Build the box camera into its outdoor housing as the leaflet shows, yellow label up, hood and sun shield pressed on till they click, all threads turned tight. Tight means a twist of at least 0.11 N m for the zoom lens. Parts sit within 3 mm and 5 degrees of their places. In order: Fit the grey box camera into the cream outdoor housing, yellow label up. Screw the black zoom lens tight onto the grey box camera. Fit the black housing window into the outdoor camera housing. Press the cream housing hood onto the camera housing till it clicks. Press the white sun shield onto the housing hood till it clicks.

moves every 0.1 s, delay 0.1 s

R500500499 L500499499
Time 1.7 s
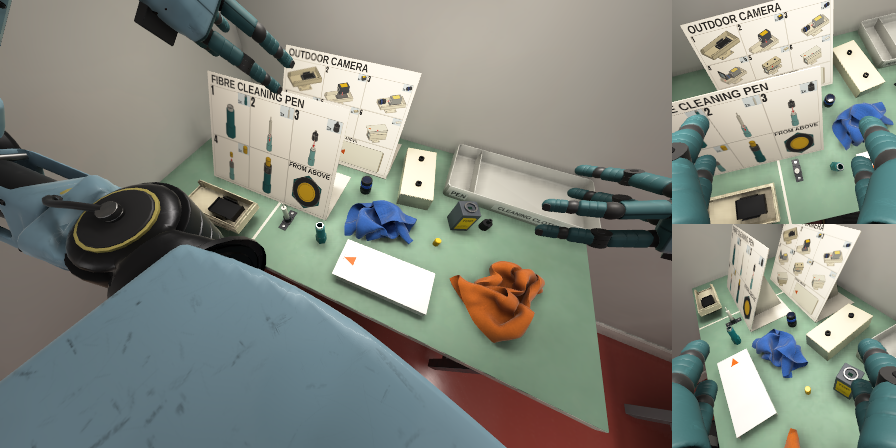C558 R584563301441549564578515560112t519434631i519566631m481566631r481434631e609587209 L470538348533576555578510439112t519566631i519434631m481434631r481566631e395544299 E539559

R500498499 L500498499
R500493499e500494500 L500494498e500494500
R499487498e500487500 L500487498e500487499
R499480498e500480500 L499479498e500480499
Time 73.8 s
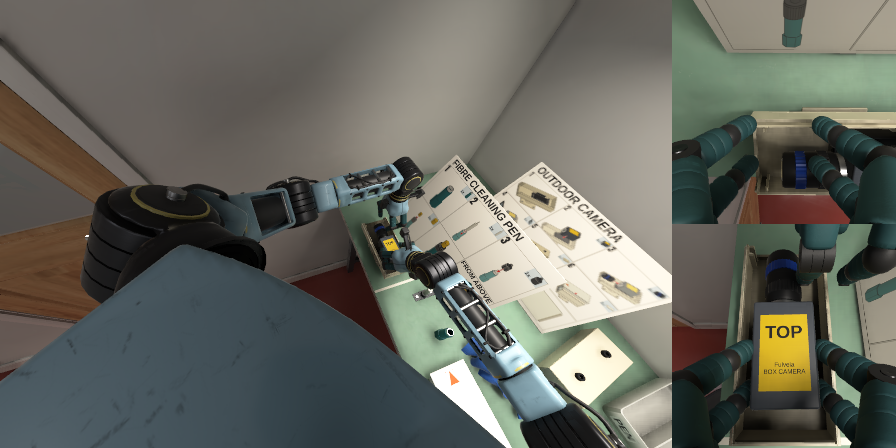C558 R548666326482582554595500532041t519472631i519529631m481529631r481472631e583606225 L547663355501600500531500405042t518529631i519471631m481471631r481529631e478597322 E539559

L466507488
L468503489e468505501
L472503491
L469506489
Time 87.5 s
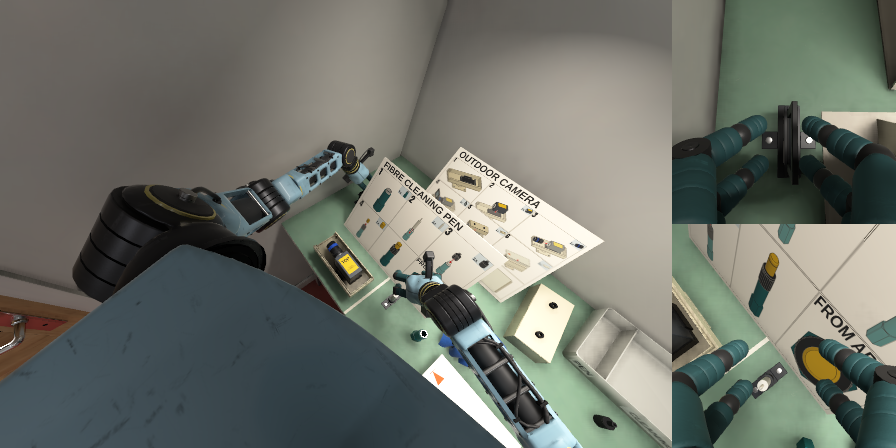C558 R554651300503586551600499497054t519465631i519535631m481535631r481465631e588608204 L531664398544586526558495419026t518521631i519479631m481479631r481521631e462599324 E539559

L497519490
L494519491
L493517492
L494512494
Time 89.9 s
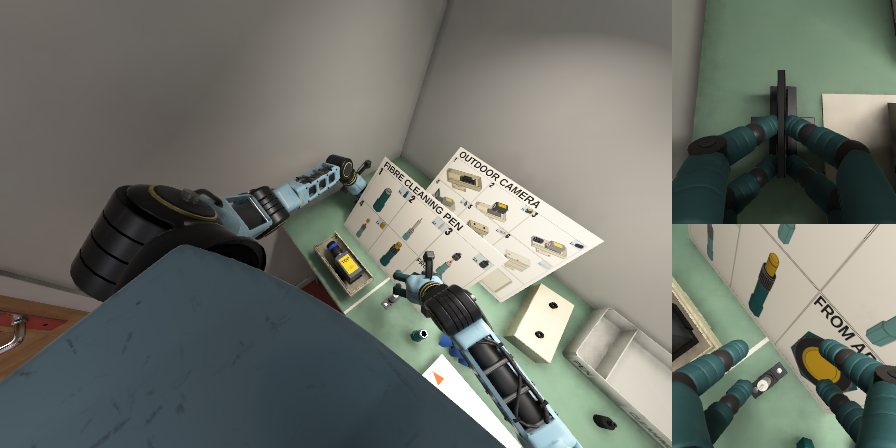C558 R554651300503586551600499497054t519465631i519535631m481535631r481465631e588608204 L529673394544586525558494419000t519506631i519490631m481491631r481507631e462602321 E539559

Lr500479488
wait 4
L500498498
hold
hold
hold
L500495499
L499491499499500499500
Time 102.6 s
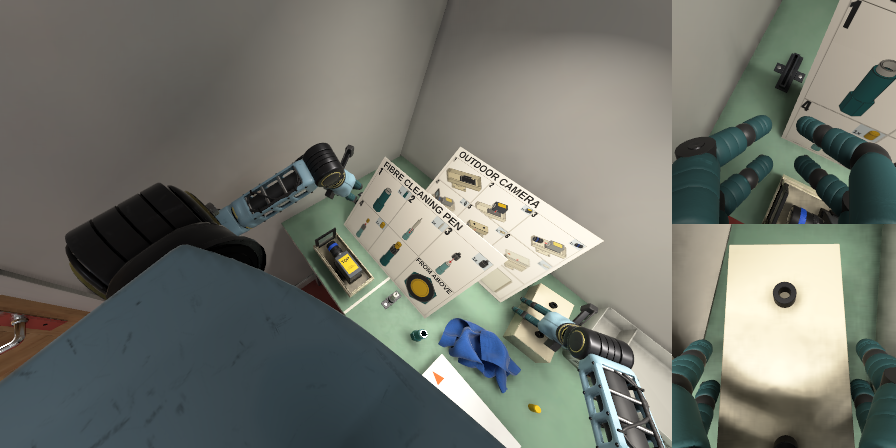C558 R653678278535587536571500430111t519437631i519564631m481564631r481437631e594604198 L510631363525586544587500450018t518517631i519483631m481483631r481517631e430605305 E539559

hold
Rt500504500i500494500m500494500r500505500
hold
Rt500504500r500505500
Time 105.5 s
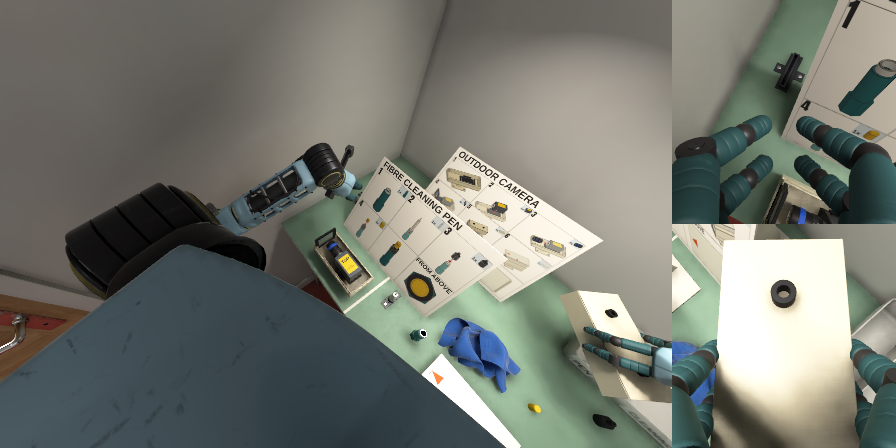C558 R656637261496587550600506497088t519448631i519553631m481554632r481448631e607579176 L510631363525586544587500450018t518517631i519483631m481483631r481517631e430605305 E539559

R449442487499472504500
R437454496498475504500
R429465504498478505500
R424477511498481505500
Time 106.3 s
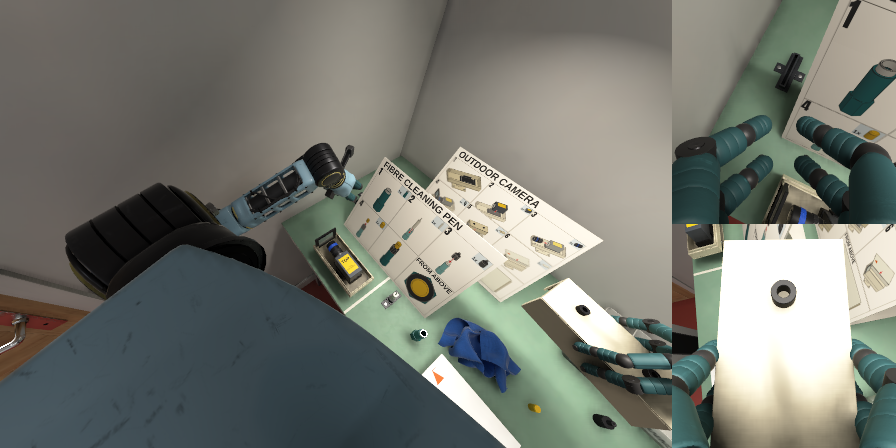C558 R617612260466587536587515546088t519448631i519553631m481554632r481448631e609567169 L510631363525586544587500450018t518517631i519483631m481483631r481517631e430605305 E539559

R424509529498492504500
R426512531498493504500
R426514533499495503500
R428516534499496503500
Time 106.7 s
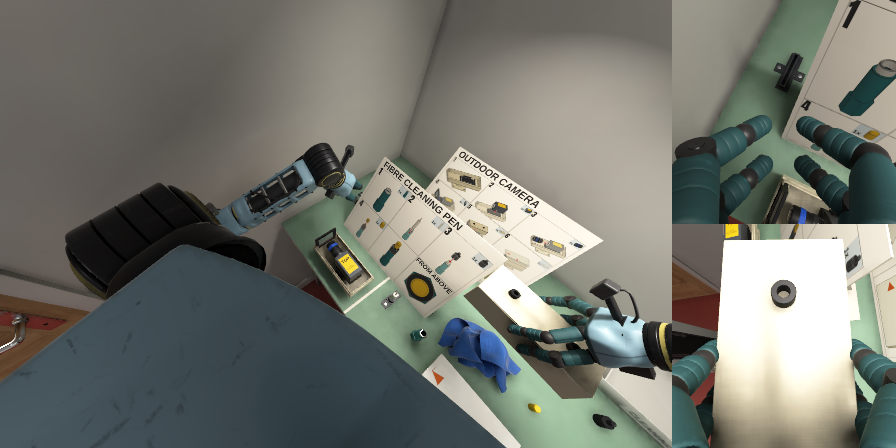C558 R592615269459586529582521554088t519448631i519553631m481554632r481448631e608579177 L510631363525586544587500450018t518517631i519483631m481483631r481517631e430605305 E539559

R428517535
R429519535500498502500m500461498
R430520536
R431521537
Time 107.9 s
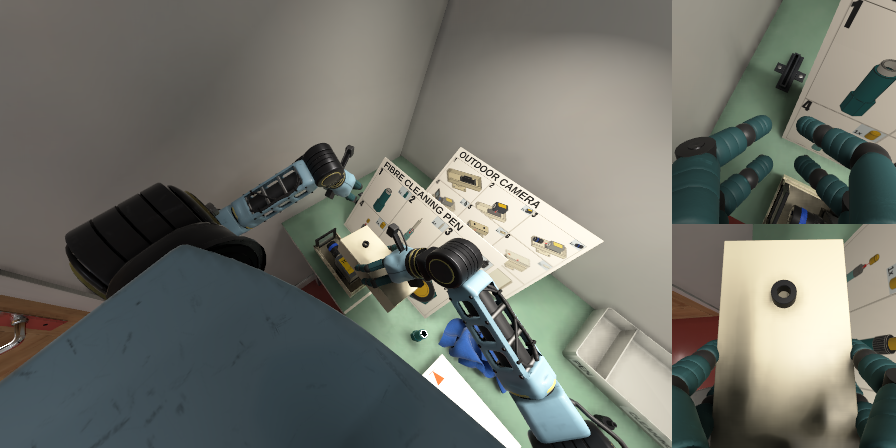C558 R529637306459586531580517557088t519448631i519553631m481554632r481448631e583607223 L510631363525586544587500450018t518517631i519483631m481483631r481517631e431605305 E539559

R452521534508500491500e462498534
R466520524507500493500
R479519515505500495500
R490514506
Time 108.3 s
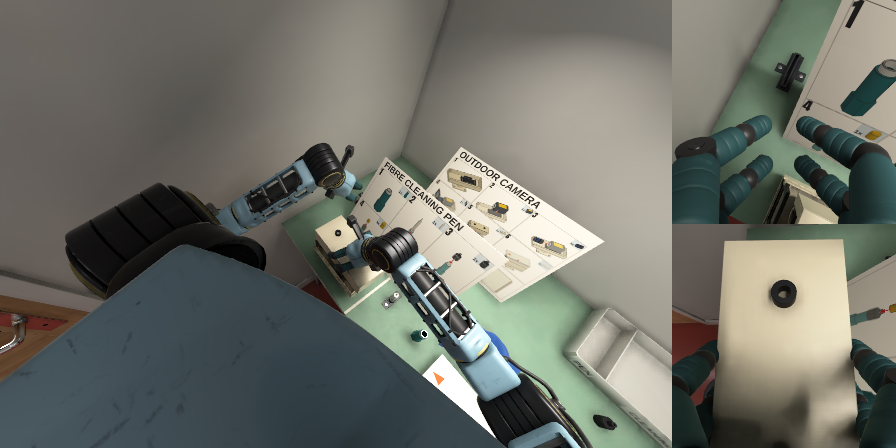C558 R512645319468587538581505558088t519448631i519553631m481554632r481448631e571607235 L510631362525586544587500450018t518517631i519483631m481483631r481517631e431605304 E539559

R496507502t500530499m500462499
hold
hold
hold
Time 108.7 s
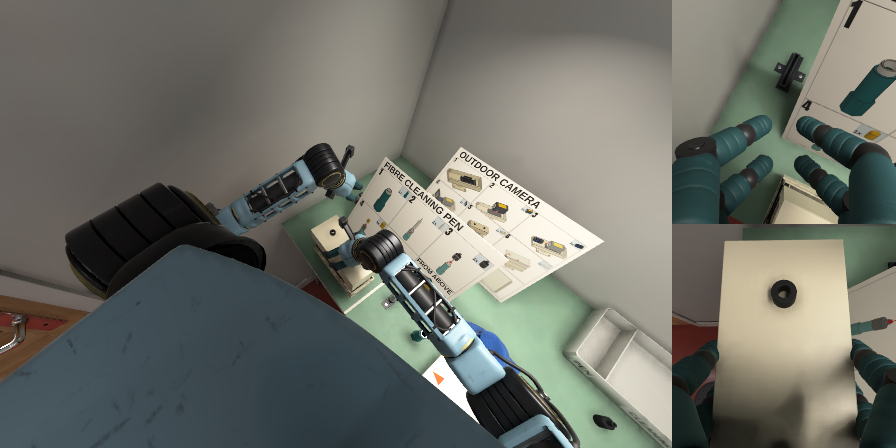C558 R508650322471586541581500558088t519448631i519553631m481554632r481448631e568607236 L510631362525586544587500450018t518517631i519483631m481483631r481517631e431605305 E539559

hold
hold
R501499497
hold
hold
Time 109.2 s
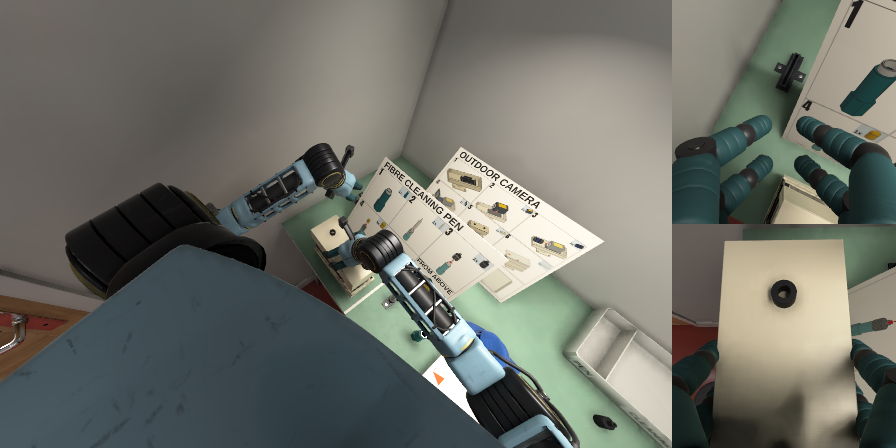C558 R508650322471586541581500558088t519448631i519553631m481554632r481448631e568607236 L510631362525586544587500450018t518517631i519483631m481483631r481517631e431605305 E539559

hold
hold
R500503498500499500500
R500508498
R500513498
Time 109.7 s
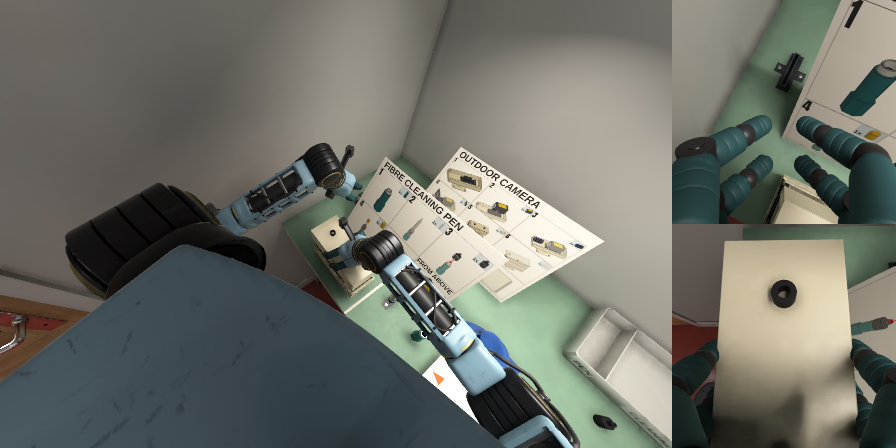C558 R508650321470586541581500558088t519448631i519553631m481554632r481448631e568608236 L510631362525586544587500450018t518517631i519483631m481483631r481517631e431605305 E539559

R500515498
R500516498
R500515498
R500515498
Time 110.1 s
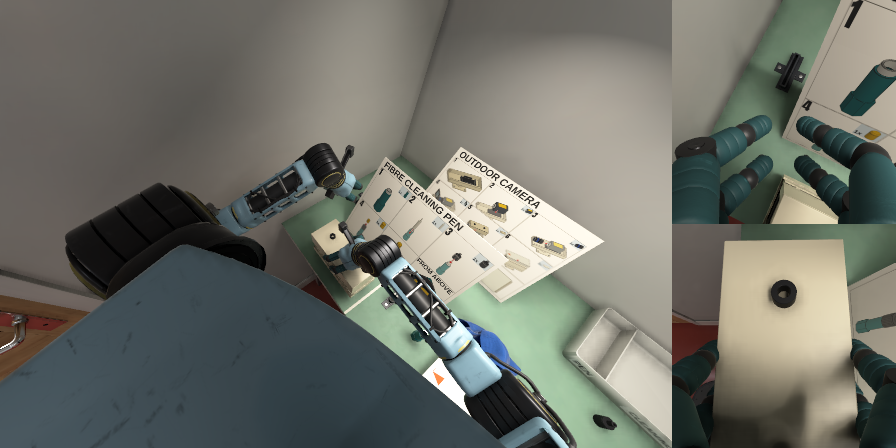C558 R508655321470586541581500559088t519448631i519553631m481554632r481448631e567608235 L510631362525586544587500450018t518517631i519483631m481483631r481517631e431605305 E539559

R500514498
R501513498
R501512498
R501511498
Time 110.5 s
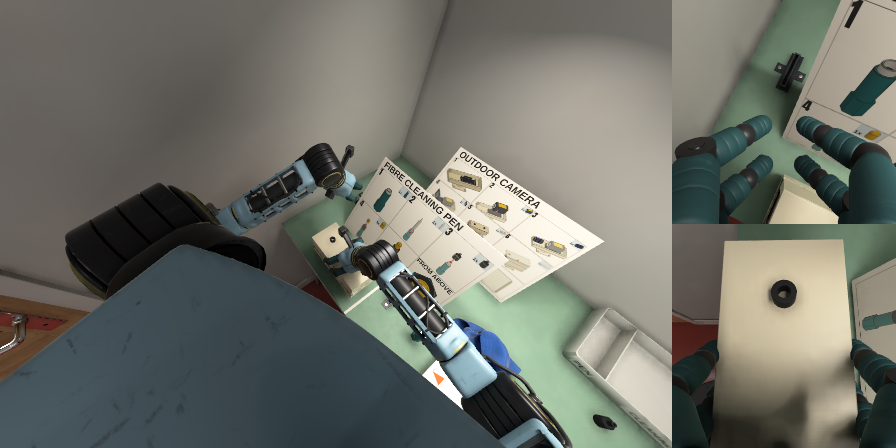C558 R508660321470586541581500559088t519448631i519553631m481554632r481448631e566609234 L510631362525586544587500450018t518517631i519483631m481483631r481517631e431605305 E539559

R500509498
hold
R500502498m500463499
hold
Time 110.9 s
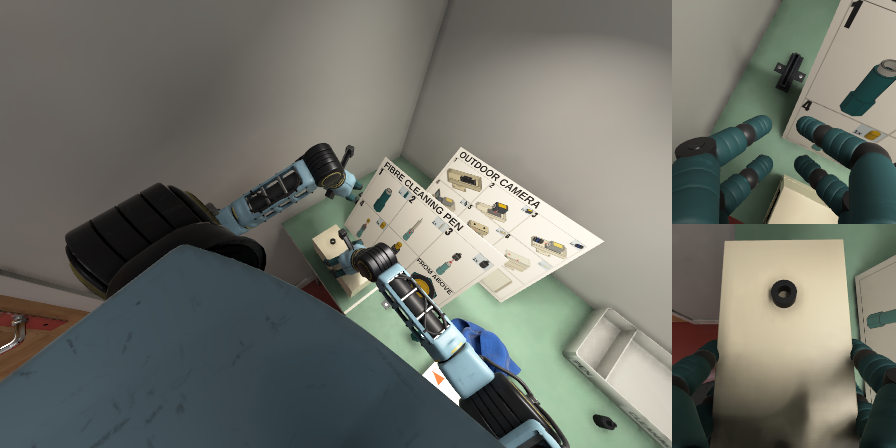C558 R508663321470586541581500559088t519448631i519553631m481554632r481448631e565609234 L510631363525586544587500450018t518517631i519483631m481483631r481517631e431605305 E539559

hold
R500505498
R500508498
R501510498
R501512498499500499500
R501513498t500528499m500456498
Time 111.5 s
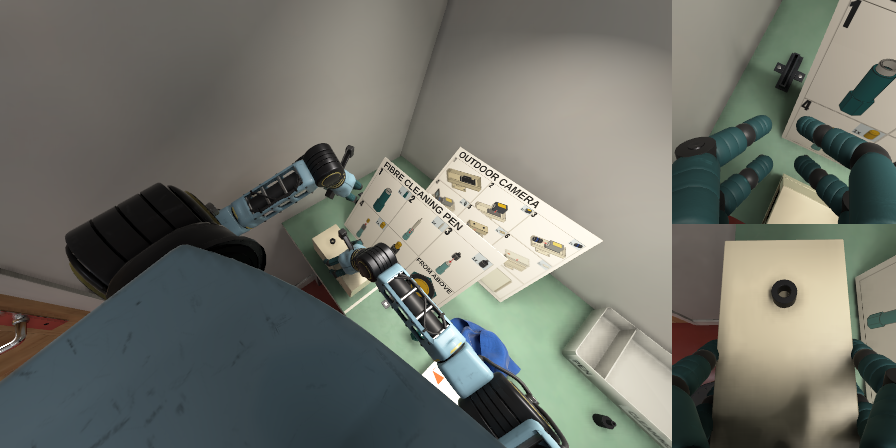C558 R508664322470586541581500559088t519448631i519553631m481554632r481448631e565609234 L510631363525586544587500450018t518517631i519483631m481483631r481517631e431605305 E539559

R501514498
hold
hold
hold
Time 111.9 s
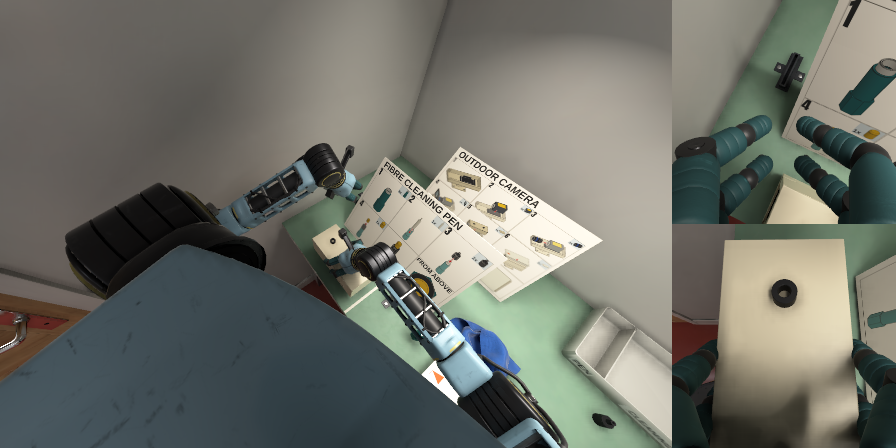C558 R508664322470586541581500559088t519449631i519553631m481554632r481448631e565609235 L510631363525586544587500450018t518517631i519483631m481483631r481517631e431605306 E539559

hold
R500507498
R501502498
R501499498e504499501
R500496498
hold
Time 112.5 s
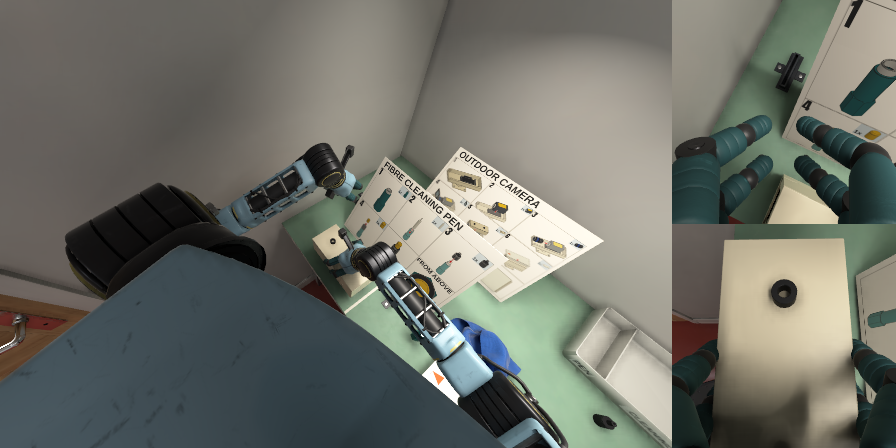C558 R508664322470587540581501559088t519448631i519553631m481554632r481448631e565609234 L510631363525586544587500450018t518517631i519483631m481483631r481517631e431605305 E539559

R500496498
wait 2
R500498498t500521500i500464498m500467501r500535498
R500499498t500507501i500488501m500489502r500512501
Rt500499500i500501500m500501500r500499500
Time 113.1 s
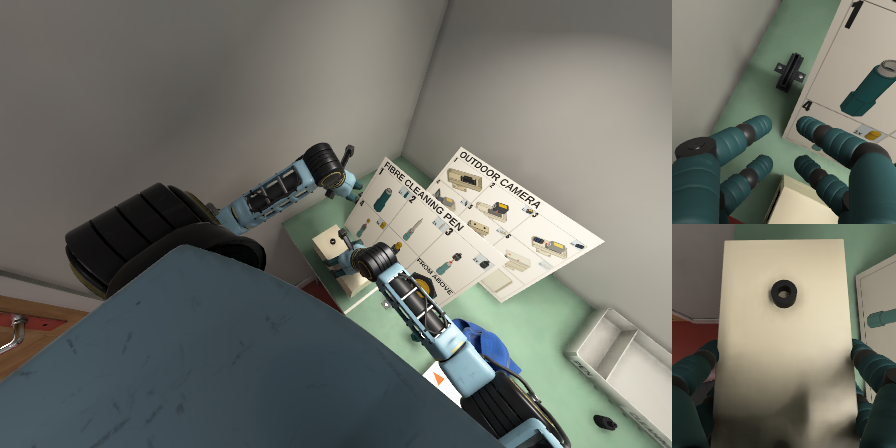C558 R508663321470586540581500559089t519448631i519553631m481555632r481448631e566609234 L510631362525586544587500450018t518517631i519483631m481483631r481517631e431605304 E539559

Rt500497500i500503500m500503500r500497500
Rt500495500i500505500m500504500r500496500
Rt500490500i500508500m500509500r500491500
Rt500492500m500509499r500491500
Ri500504500m500508499r500495500
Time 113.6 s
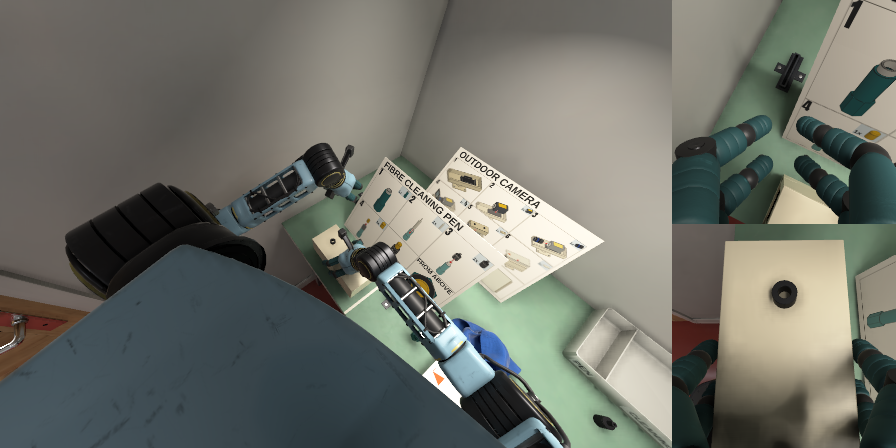C558 R508663321470587540581500559101t519442631i519559631m481561631r481442631e565609234 L510631362525586544587500450018t518517631i519483631m481483631r481517631e431605305 E539559

Rm500505499
Rt500501500m500501500
Rm500498501
Rm500497501 E498500
Rm500497501 E483502
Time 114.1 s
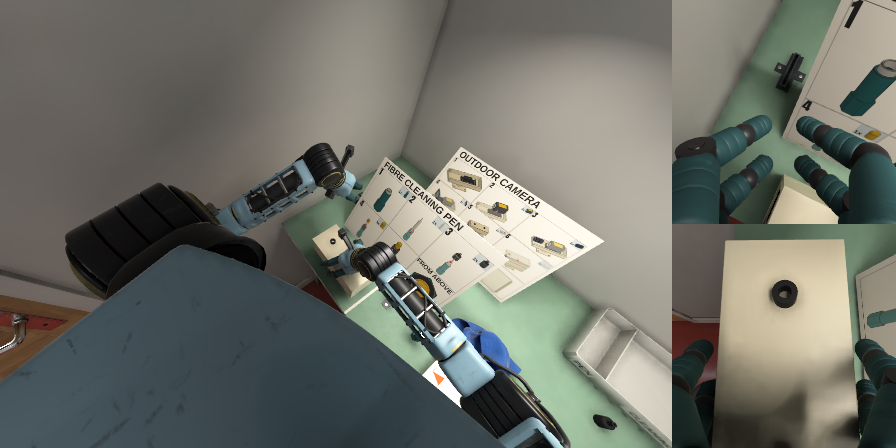C558 R508663321471587540581500559109t519438631i519563631m481569630r481437631e566609234 L510631362525586544587500450018t518517631i519483631m481483631r481517631e431605305 E539559

E455506
Rm500498500 E420511
Rm500498500 E389516
E370519
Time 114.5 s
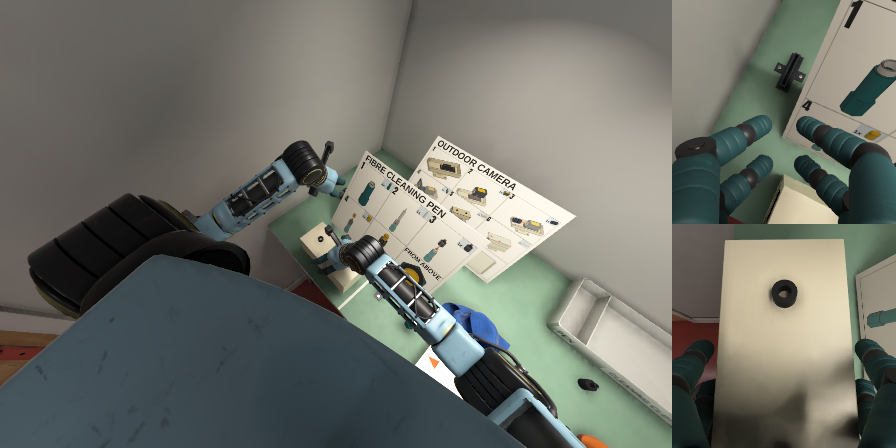C559 R496663321465587535571500570109t519438631i519563631m481567631r481437631e565608244 L491631362518586547593500464018t518517631i519483631m481483631r481517631e422605294 E531560

E364519
E375517
E399514
E435509
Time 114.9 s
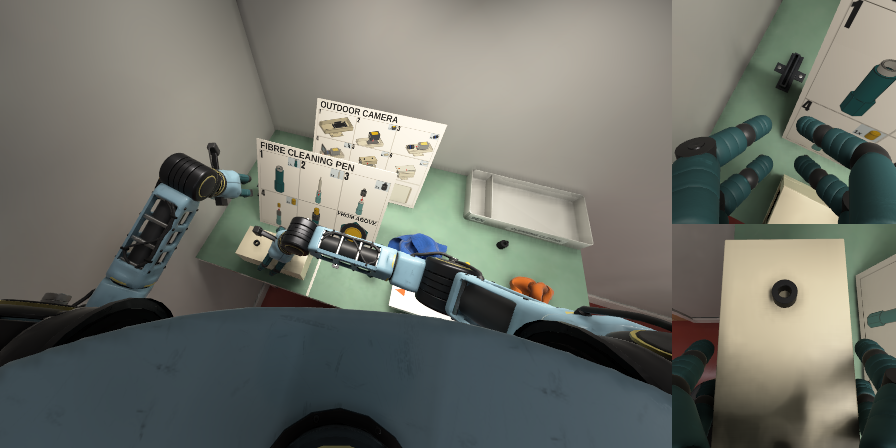C563 R457662309453587515531500595109t519438631i519563631m481565631r481437631e554608273 L434630344494586550599500511018t518517631i519483631m481483631r481517631e404604250 E503564

hold
Rm500501500
hold
hold
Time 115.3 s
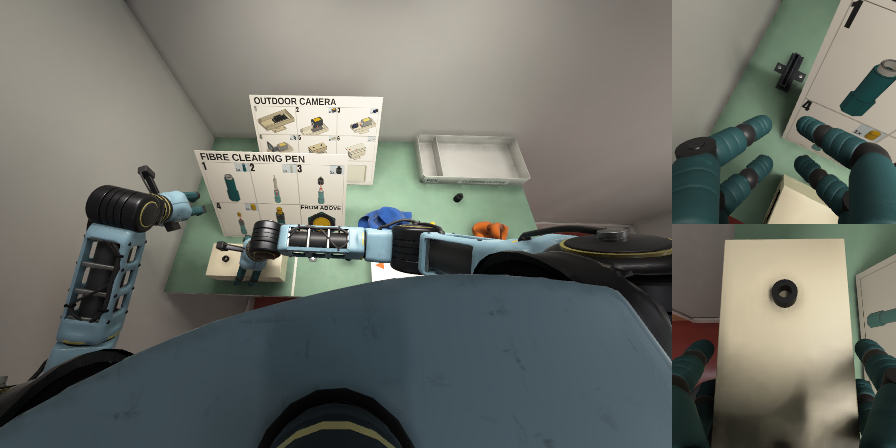C565 R438662294450587501502500600109t519438631i519563631m481565631r481437631e542607287 L406630320480586546592500539018t518517631i519483631m481483631r481517631e405604223 E486566

hold
hold
R505484499t500498500i500502500r500498500
R511469500500500501500
R525457503498500505500
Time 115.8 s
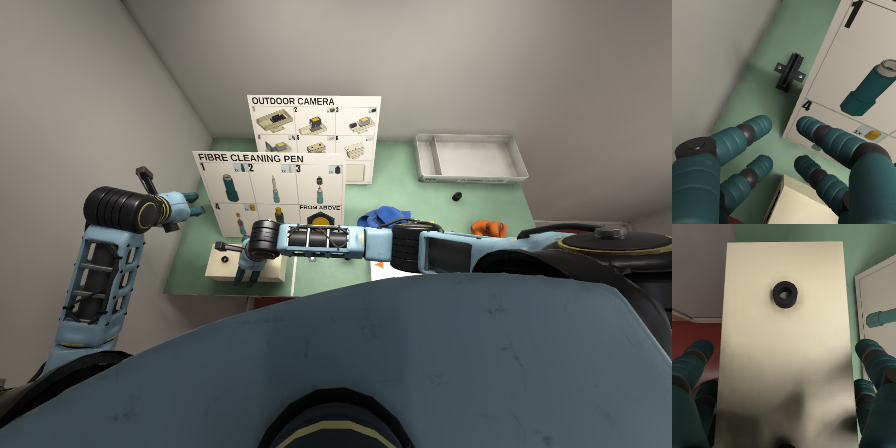C565 R439659294450587501502500600111t519437631i519564631m481566631r481436631e542607287 L406630320480586546592500539018t518517631i519483631m481483631r481517631e405604222 E486566

R540455507495499509500m500498500
R557465512492499516500e575501508
R569476516490498521500e593495502
R577487517488498525500e602486495
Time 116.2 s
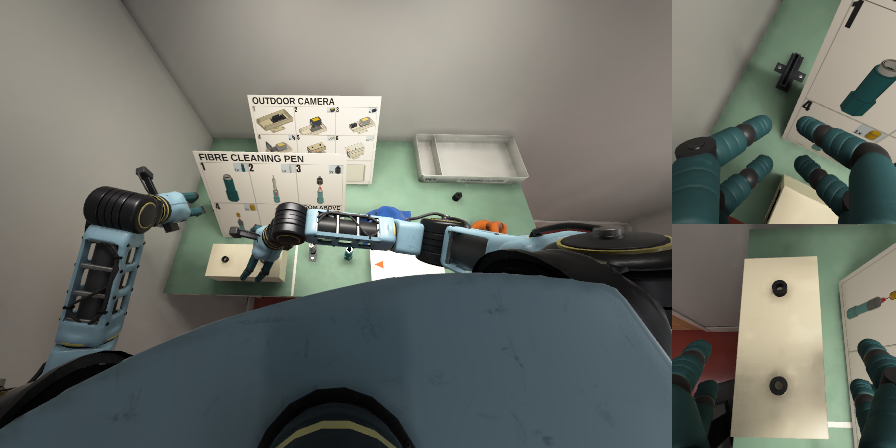C565 R452646297440580496501506600112t519436631i519565631m481565631r481435631e557608291 L406630320480586546592500539018t518517631i519483631m481483631r481517631e405604222 E486566

R580491517487497527500
R581494516486498528500
R581496516486499529500
R581499517486500529500
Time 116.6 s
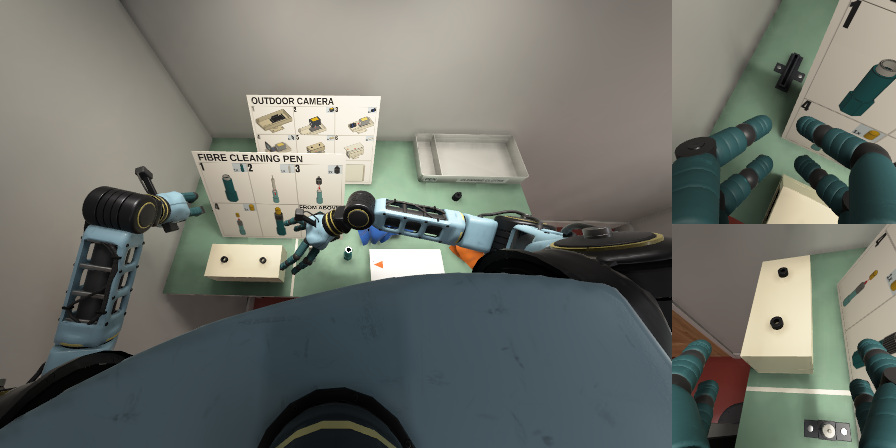C565 R473643300423561483494519598112t519436631i519565631m481564631r481435631e589602288 L406629320480586546592500539018t518517631i519483631m481483631r481517631e404604222 E486566

R580500518487500529500
R580500516488500528500
R580500514490500527500
R581501512491500524500
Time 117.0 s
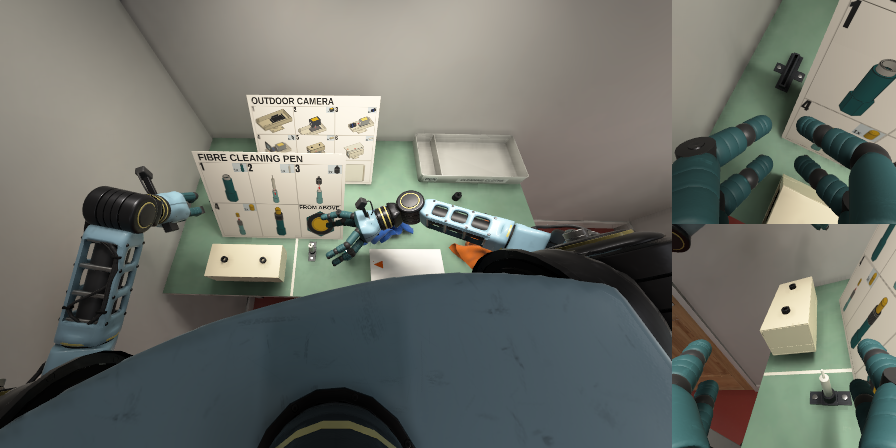C565 R499643305409532475485531594112t519436631i519565631m481564631r481435631e605595277 L406629320480586546592500539018t518517631i519483631m481483631r481517631e404604222 E486566

R581503510492499521500
R580505508493499517500
R580506505495499512500
R580508503498499506500e502498496
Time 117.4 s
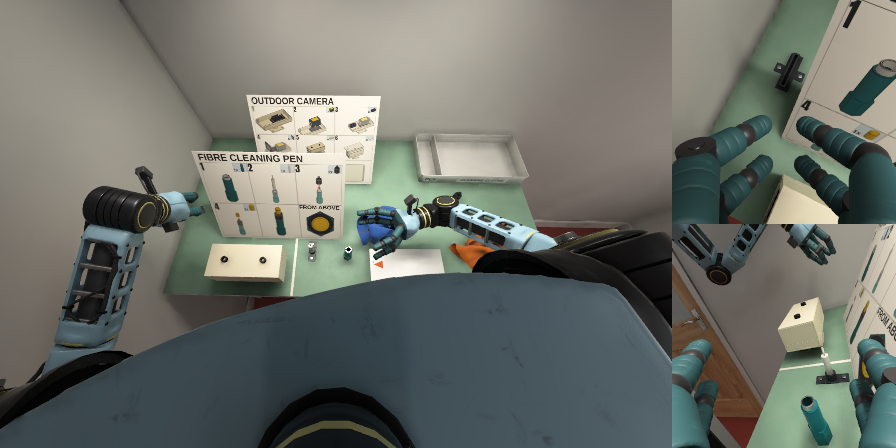C565 R528643310404504472475536590112t519436631i519565631m481564631r481435631e608594271 L406629320480586546592500539018t518517631i519483631m481483631r481517631e404604222 E486566

R580510500501499499500
R578512497504499490500
R575514494508499482500
R566515492511500474500
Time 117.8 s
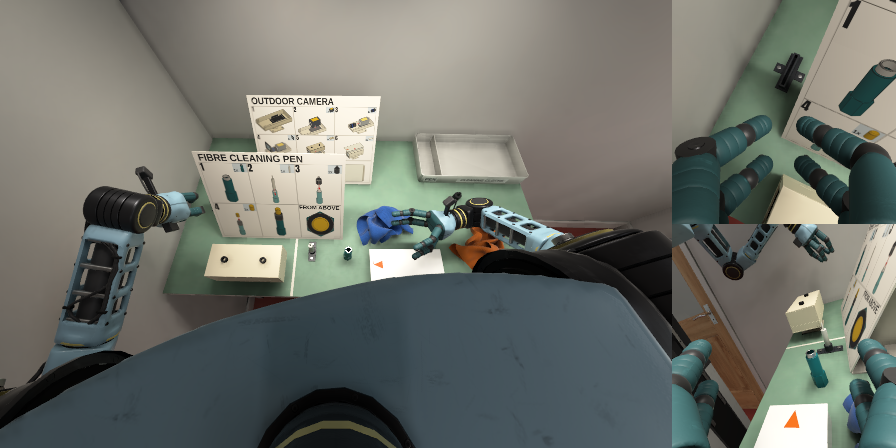C565 R551646310404505471475535590112t519436631i519565631m481564631r481435631e610592270 L406629320480586546592500539018t518517631i519483631m481483631r481517631e404604222 E486566

R555515490513500470500
R542514489514500467500e531438499
R531513488514501466500e527427508
R521512488515501467500
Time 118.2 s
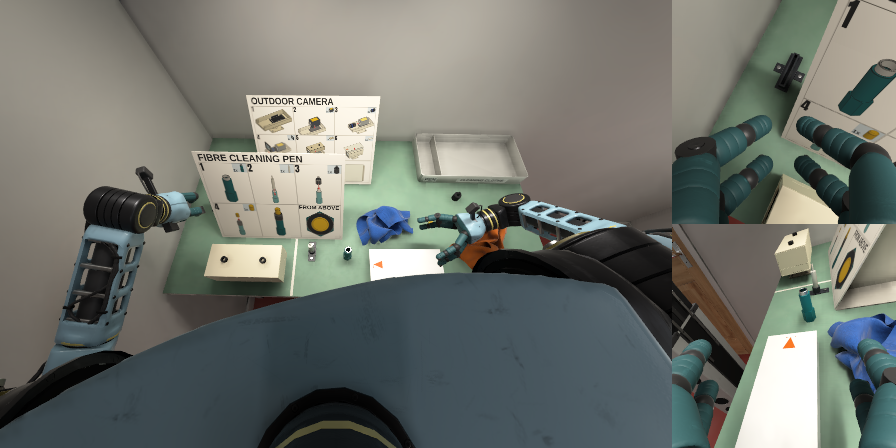C565 R572653307413542476487528595112t519436631i519565631m481564631r481435631e620577268 L406629320480586546592500539018t518517631i519483631m481483631r481517631e404604222 E486566

R511514486514500467500e502416547 Le501501501
R502517483513499467500e492430548 Le502501500
R499518480513501466500e489448534 Le498498500
R498516480513502468500e490466522
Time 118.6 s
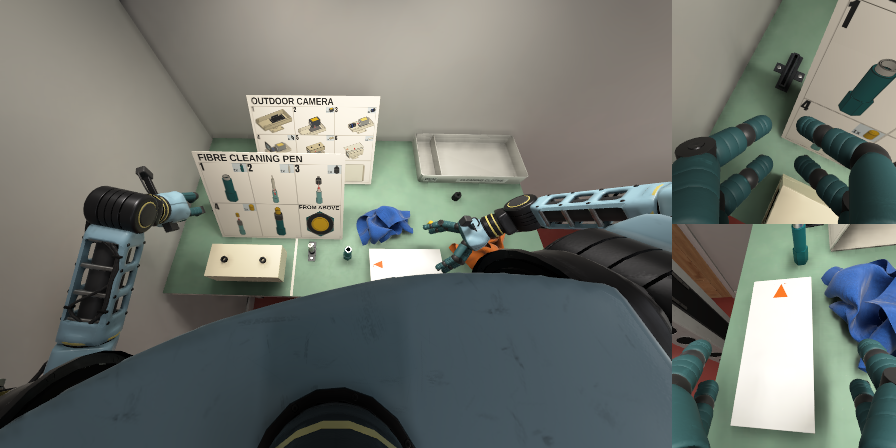C565 R576659303435574485495515599112t519436631i519565631m481564631r481435631e623551280 L406629320480586546592500539018t518517631i519483631m481483631r481517631e404604222 E486566

R495513481512502472500e487477525
R493509486510501478500e482484533
R492507491508500485500
R493504495505500492500
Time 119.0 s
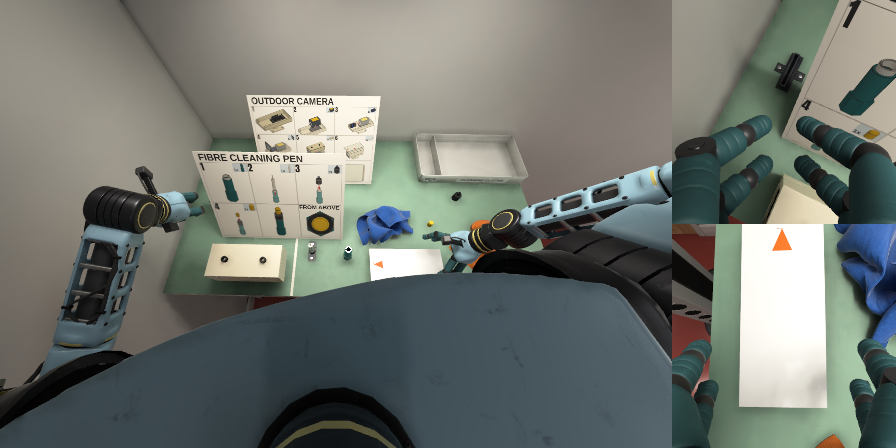C565 R576664298461592497500503600112t519436631i519565631m481564631r481435631e619541289 L406629320480586546592500539018t518517631i519483631m481483631r481517631e403603223 E486566

hold
hold
hold
hold
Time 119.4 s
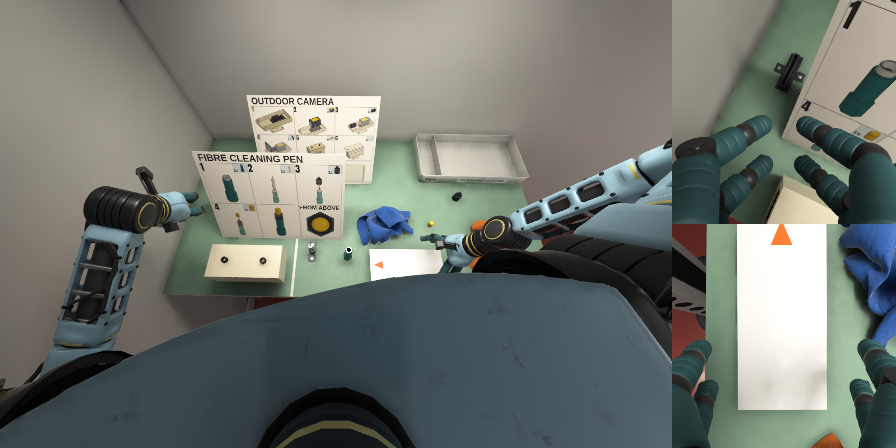C565 R575665297466594500500500600112t519436631i519565631m481564631r481435631e615540295 L406630320480586546592500539018t518517631i519483631m481483631r481517631e404603222 E486566

hold
hold
R499500500
R498500500
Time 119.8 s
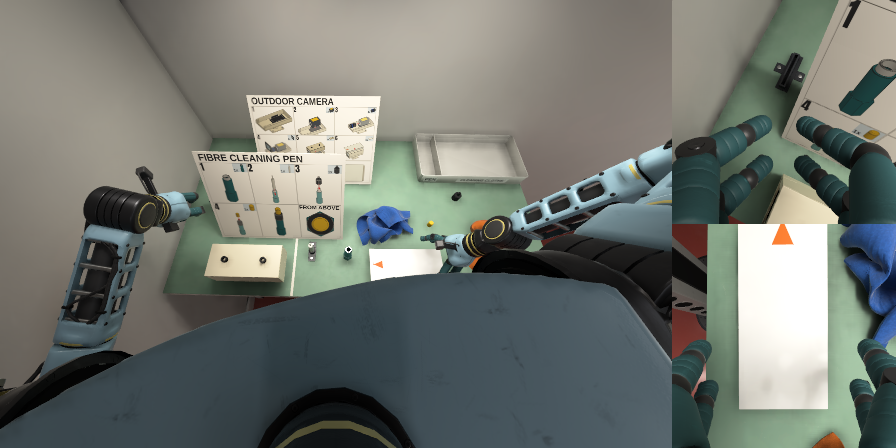C565 R575665297465594500500500600112t519436631i519565631m481564631r481435631e615540295 L406629320480586546592500539018t518517631i519483631m481483631r481517631e404603222 E486566

hold
hold
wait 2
R498499499
R492498497499499503500
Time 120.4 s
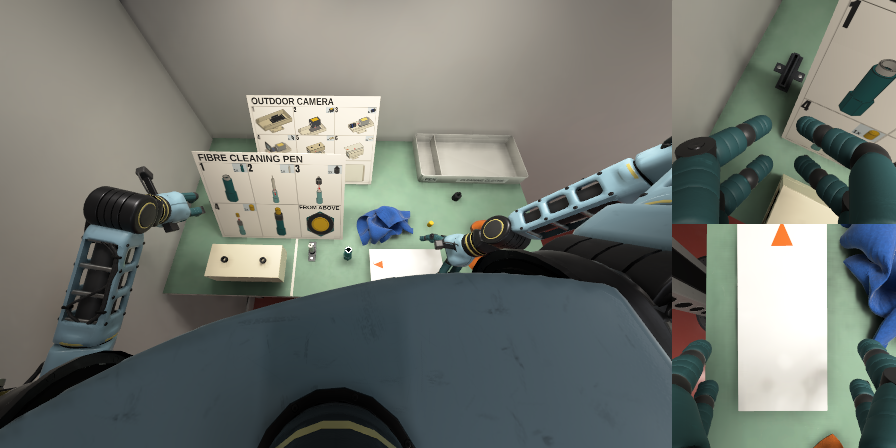C565 R574665297465594500500500600112t519436631i519565631m481564631r481435631e615540296 L406629320480586546592500539018t518517631i519483631m481483631r481517631e404603222 E486566

R479496493498498507500
R463492490496497513500
R448486487495495519500
R437479487495493523500e522526466
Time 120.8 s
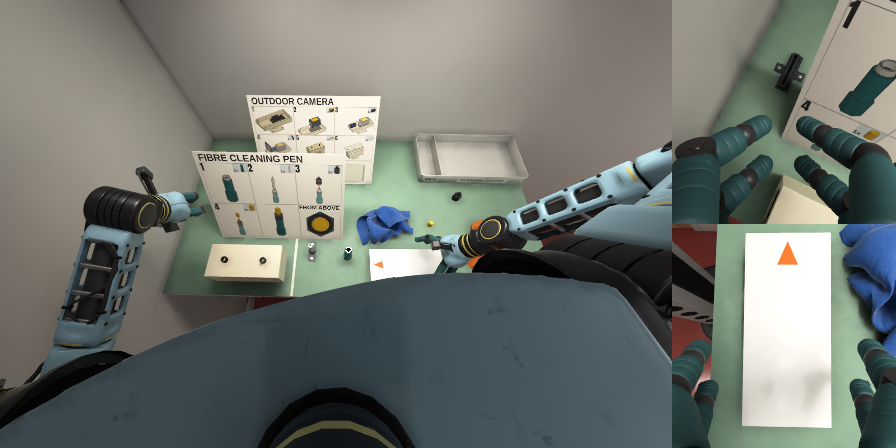C565 R570664296461592498499501600112t519436631i519565631m481564631r481435631e616542294 L406629320480586546592500539018t518517631i519483631m481483631r481517631e404603222 E486566

R433470488497490526500e523533454
R435463492500488526500e522539446
R444459498503486524500e518545437
R457459505506486519500e512549431
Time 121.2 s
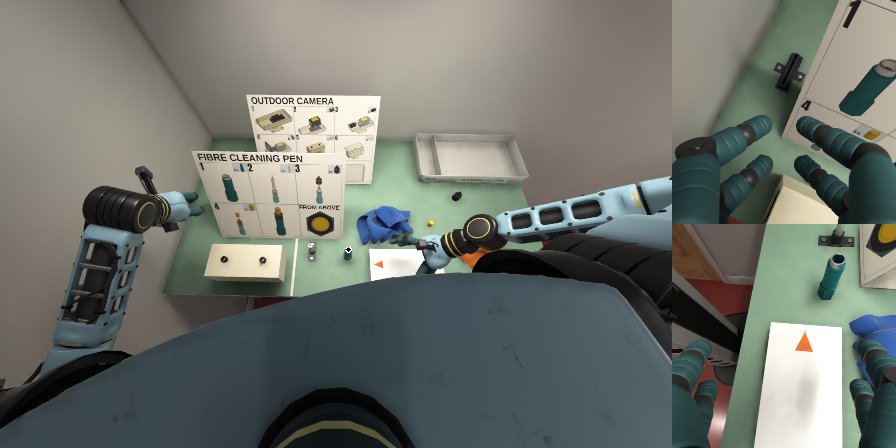C565 R547655292437577488487505599112t519436631i519565631m481564631r481435631e623550282 L406629320480586546592500539018t518517631i519483631m481483631r481517631e404603222 E486566

R477463511509488511500e503552426
R497469517512492503500e494550424
R516477520512496495500e484549425
R533486520511502488500e475546428
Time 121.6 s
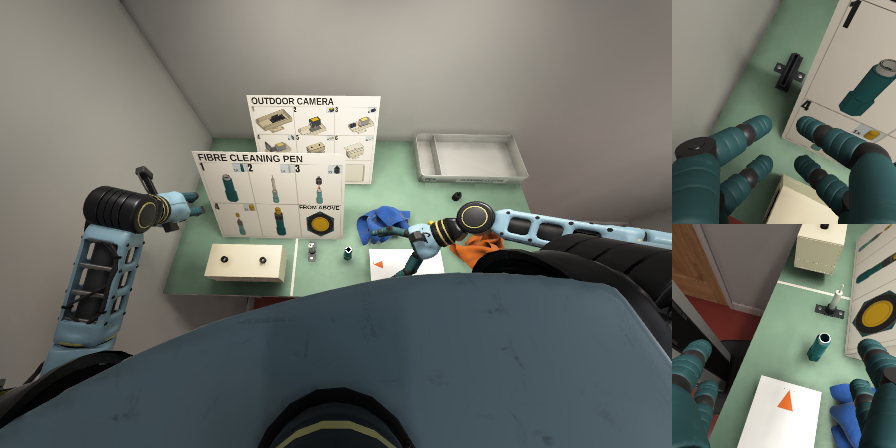C565 R536642294428567484473493596112t519436631i519565631m481564631r481435631e625566260 L406629320480586546592500539018t518517631i519483631m481483631r481517631e404603222 E486566

R547493517508507482500e468542434
R557499512504513478500e464536440
R562501504499516476500e462531448
R561502496496518477500e461526457
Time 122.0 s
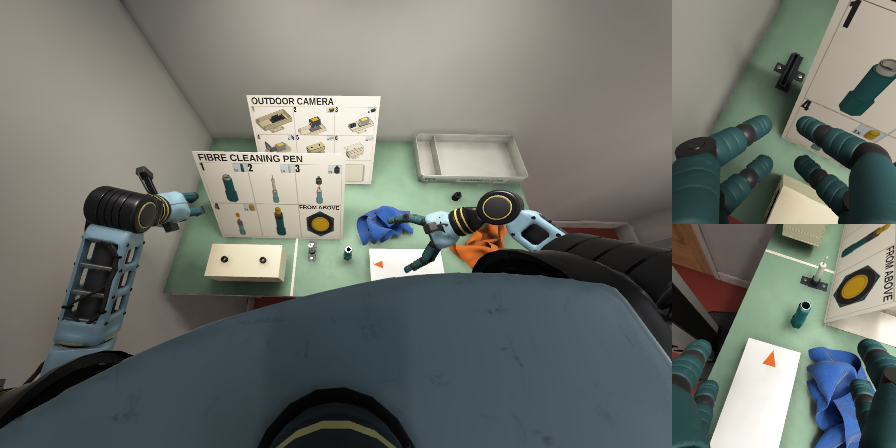C565 R549639301439579495476487596112t519436631i519565631m481564631r481435631e616580237 L406629320480586546592500539018t518517631i519483631m481483631r481517631e404603223 E486566

R555502489494518479500e464521465
R546502486493516482500e470515473
R534501486494512487500e478510482
R521501490496508492500e486506490
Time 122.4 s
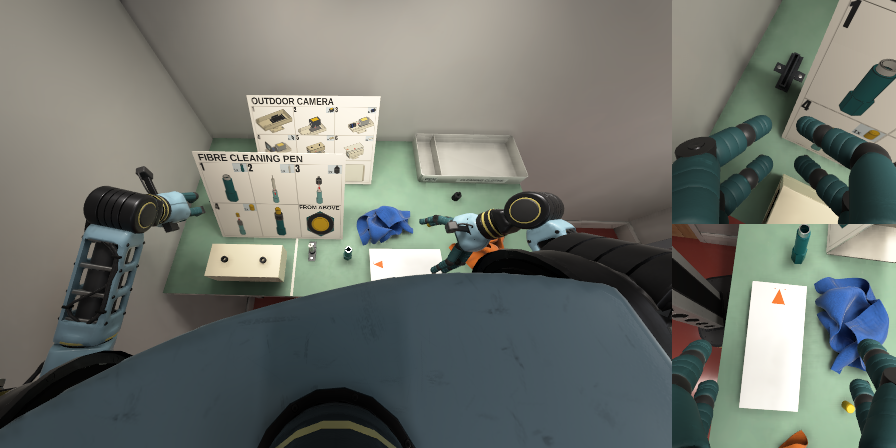C565 R569640299459591501493496600112t519436631i519565631m481564631r481435631e604588224 L406629320480586546592500539018t518517631i519483631m481483631r481517631e404603223 E486566

hold
R503500498
hold
R500499499500500499500
